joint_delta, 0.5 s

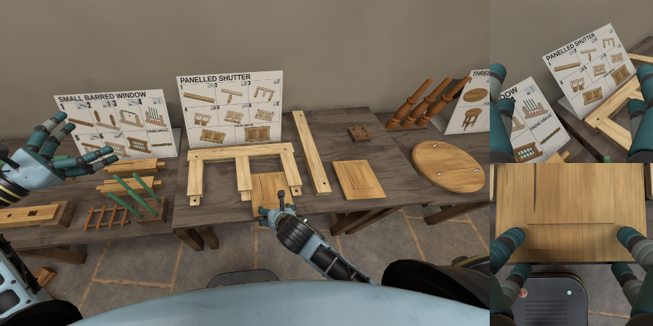R joints -22 26 -36 125 -17 -68 137, 341 -136 28, 54 0 -84, 0 -100 0, 81, tips 19 -49 131, 19 49 131, -19 49 131, -19 -49 131. L joints -11 12 43 129 -87 74 -154, 435 317 361, 80 -60 -7, -60 -76 -25, 112, tips 19 66 131, 19 -66 131, -19 -66 131, -19 66 131. Torso joints 788. Base. Camera 121 -6 677, 56 -6 -83, -10 -100 0

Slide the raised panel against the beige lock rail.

R625453524405581487441501t500500500i500500500m500500500r500499500 L500500500499500500499500
